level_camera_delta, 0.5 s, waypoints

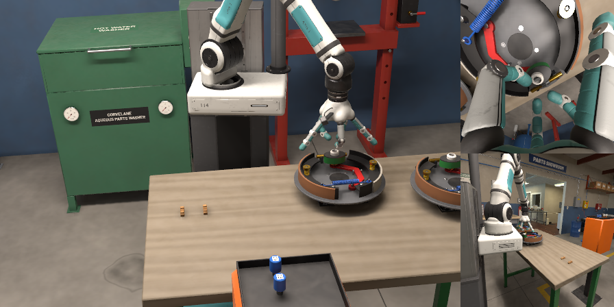R 291 871 1633, 0 100 0, -8 0 100, 37, tips 0 -27 132, 110 -36 132, 15 21 132, -15 21 132, -111 -36 131. Base. Camera 1006, -2 48 88, 100 4 0

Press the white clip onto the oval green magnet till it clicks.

R541413549500500500533t500485513i503499498m510514513r490514513l498499498
